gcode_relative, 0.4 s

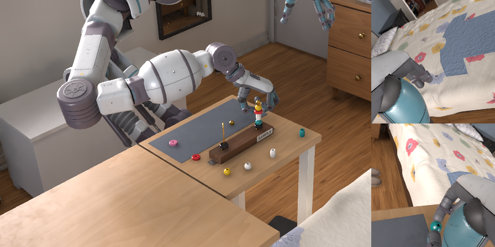R 666 -253 20, 0 0 -100, 87 49 0, 5, tips 24 41 133, 26 79 135, 9 54 86. L 745 -52 269, 0 0 -100, -100 0 0, 119, tips 22 14 152, 30 -130 154, 6 -130 154. Camera 1356 -1842 1058, -44 73 -52, 87 48 -7

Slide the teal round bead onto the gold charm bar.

T1 G91 G1 X-0.6 Y-11.5 Z76.1 A0.0 B0.0 C0.0 S4.2
T1 M100 (middle) 0.0 1.1 -1.8
